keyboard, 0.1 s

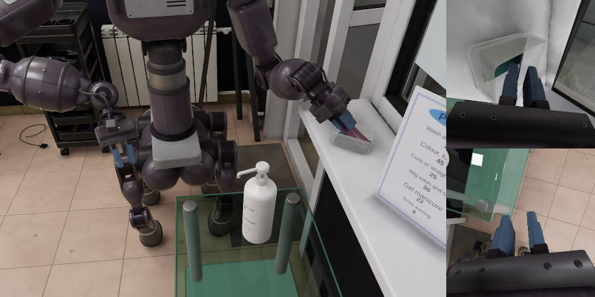R -254 609 684, 28 81 -51, -87 -2 -50, 21. L 340 575 790, 67 62 -40, 53 -78 -33, 12. Camera 1480, 0 64 77, 100 0 0

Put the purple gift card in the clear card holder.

L> a1 w1 i2 j3
